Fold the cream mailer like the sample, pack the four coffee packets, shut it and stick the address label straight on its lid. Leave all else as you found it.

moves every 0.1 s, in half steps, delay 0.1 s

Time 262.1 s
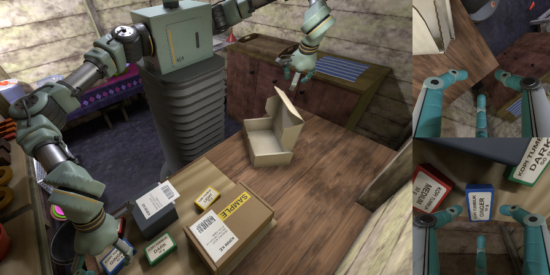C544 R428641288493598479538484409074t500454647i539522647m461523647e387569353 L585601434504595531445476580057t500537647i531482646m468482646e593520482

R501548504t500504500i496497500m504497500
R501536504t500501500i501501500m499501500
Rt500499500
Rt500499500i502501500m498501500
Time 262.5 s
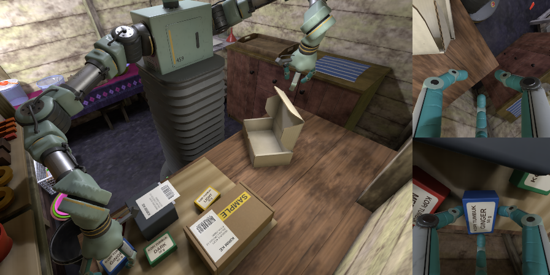C544 R428647288492598479538484409069t500457646i537521647m463522647e388572353 L585601434504595531445476580057t500537647i531482646m468482646e593520482

Rt500505500i496497500m504497500
Ri496497500m504497500
Ri496498500
Rt500504500i496498500m504498500
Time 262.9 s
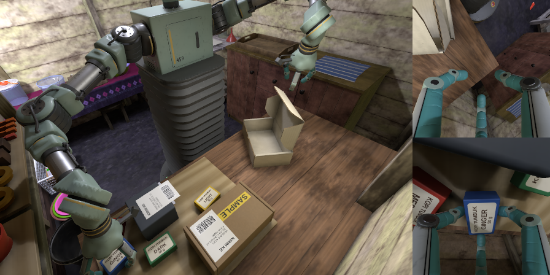C544 R428647289492598480538484409063t500459646i534519647m466519647e388572353 L585601435504595531445476580057t500537647i531482646m468482646e593520482

Rt500505500i496498500m504498500
Ri496498500m504498500
Ri496498500m504498500
Rt500505500i496497500m504498500
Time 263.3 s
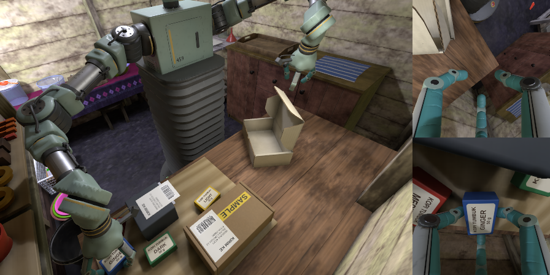C544 R428647289492598480538485409057t500460647i530517647m470517647e388572353 L585601435504595531445476580057t500537647i531482646m468482646e593520482

Ri496497500m504498500
Rt500502499i498499499m502499499
Rt500506499i493497498m506497498
Rt500510498i489494496m511494496
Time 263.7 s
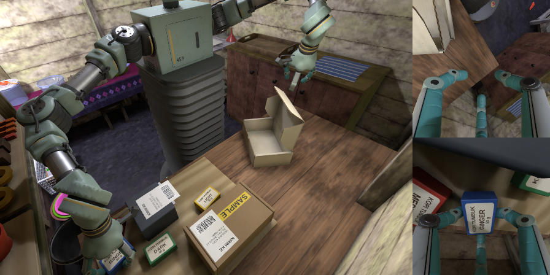C544 R428647289492598480538485409054t500459646i528516646m472516646e388572353 L585601435504595531445476580057t500537647i531482646m468482646e593520482

Rt500512498i488493496m511493496
hold
Ri490494497
Ri491494497
hold
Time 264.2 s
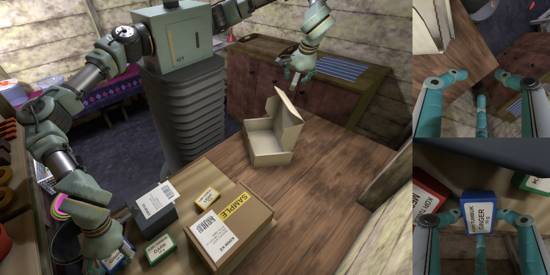C544 R428647289492598480538485409051t500460646i526515646m473515646e388572353 L585601435504595531445476580057t500537647i531482646m468482646e593520482

hold
R501486502
R501466502
R500432500
R499400502i491492496m509494497
R499380504
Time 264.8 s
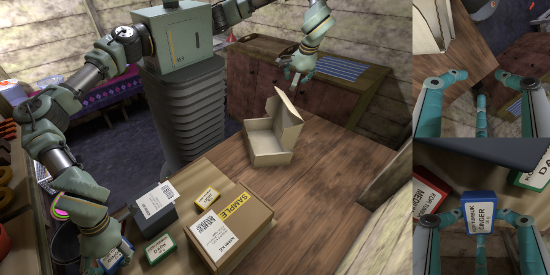C544 R428640288493598479538484409051t500461646i527516646m473515646e387569353 L585601434504595531445476580057t500537647i531482646m468482646e593520482

R500378506
R499410504
R499448502
hold
